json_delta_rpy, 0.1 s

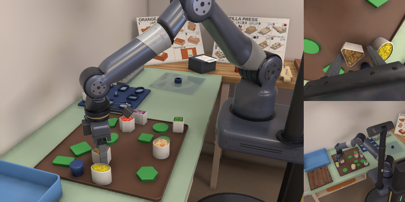R 470 399 47, 0 0 -100, -60 80 0, 67. Base. Camera 112 972 537, 30 -85 -44, -94 -33 0

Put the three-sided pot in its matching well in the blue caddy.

{"arm": {"position": {"x": 0.0, "y": -0.1, "z": -1.5}}}
